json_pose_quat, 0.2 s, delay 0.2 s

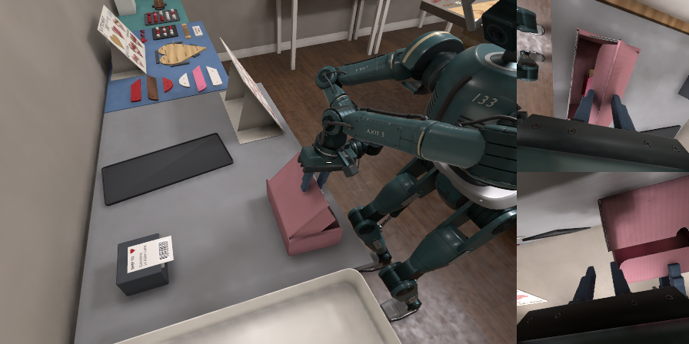R 437 -122 105, 100 2 -5, -2 100 0, 28. L 505 29 162, 23 0 -97, 97 2 23, 32. Base. Camera 736 514 756, -13 -69 -71, -97 23 -5
{"right": {"position": [0.437, -0.122, 0.105], "rotation": [0.688, -0.008, 0.726, 0.005], "gripper": 0.028}, "left": {"position": [0.505, 0.029, 0.162], "rotation": [0.083, 0.695, 0.710, 0.078], "gripper": 0.032}, "base": [0.000, 0.000, 0.000]}

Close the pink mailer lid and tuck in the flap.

{"right": {"position": [0.474, -0.193, 0.120], "rotation": [0.676, -0.055, 0.735, -0.016]}, "left": {"position": [0.487, 0.029, 0.135], "rotation": [0.166, 0.677, 0.698, 0.166], "gripper": 0.030}}
